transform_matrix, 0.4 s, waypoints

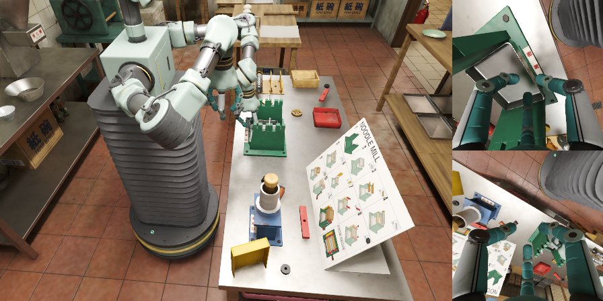R 363 -269 341, 0 0 -100, 0 100 0, 44, tips 0 -30 147, 26 15 147, -26 15 147. L 448 0 79, 11 0 -99, -99 -1 -11, 33, tips 0 25 146, 21 -13 146, -21 -12 146. Base. Camera 448 -985 853, -8 72 -69, 100 9 -3
right matrix: -1.000 0.000 -0.003 0.363 0.000 1.000 0.002 -0.269 0.003 0.002 -1.000 0.341; gripper: 0.044; thumb: 0.000 -0.030 0.147; index: 0.026 0.015 0.147; middle: -0.026 0.015 0.147
left matrix: 0.009 -0.994 0.108 0.448 -1.000 -0.010 -0.005 0.000 0.006 -0.108 -0.994 0.079; gripper: 0.033; thumb: 0.000 0.025 0.146; index: 0.021 -0.013 0.146; middle: -0.021 -0.012 0.146
base: 0.000 0.000 0.000

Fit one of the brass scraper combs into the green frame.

right matrix: -1.000 0.000 -0.003 0.363 0.000 1.000 0.002 -0.268 0.003 0.002 -1.000 0.341
left matrix: 0.262 -0.960 0.098 0.435 -0.965 -0.264 -0.005 0.045 0.030 -0.094 -0.995 0.177; gripper: 0.034; index: 0.022 -0.013 0.146; middle: -0.022 -0.012 0.146
